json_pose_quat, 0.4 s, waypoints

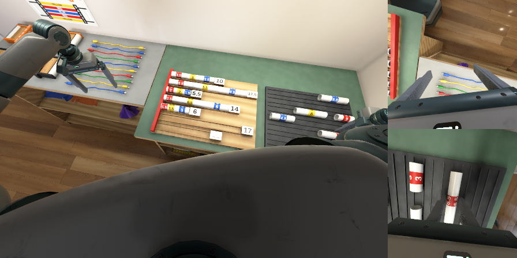R 205 -761 843, 0 0 -100, -92 39 0, 42. L 649 327 947, 0 0 -100, 0 100 0, 128. Base. Head -12 68. Camera 111 -14 1532, 37 -8 -93, -21 -98 0
{"right": {"position": [0.205, -0.761, 0.843], "rotation": [0.001, 0.553, -0.833, -0.001], "gripper": 0.042}, "left": {"position": [0.649, 0.327, 0.947], "rotation": [0.001, 0.000, -1.000, 0.000], "gripper": 0.128}, "base": [0.000, 0.000, 0.000], "head": [-0.210, 1.179]}

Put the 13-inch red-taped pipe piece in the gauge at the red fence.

{"right": {"position": [0.205, -0.761, 0.835], "rotation": [0.001, 0.554, -0.833, 0.000]}, "left": {"position": [0.648, 0.328, 0.948]}, "head": [-0.207, 1.179]}
